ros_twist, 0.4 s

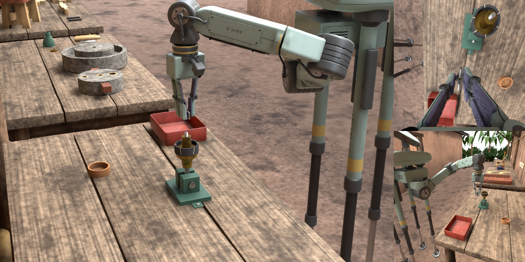R 619 206 170, 0 1 -100, 96 27 1, 16. Base. Camera 845 1553 666, -17 -91 -38, -98 19 -2

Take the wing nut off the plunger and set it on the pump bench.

twist: {linear: {x: -0.006, y: -0.026, z: -0.224}, angular: {x: 0.01, y: 0.01, z: -0.51}}
gripper: {position: 0.014}
cmd_vel: {linear: {x: 0.000, y: 0.000}, angular: {z: 0.000}}
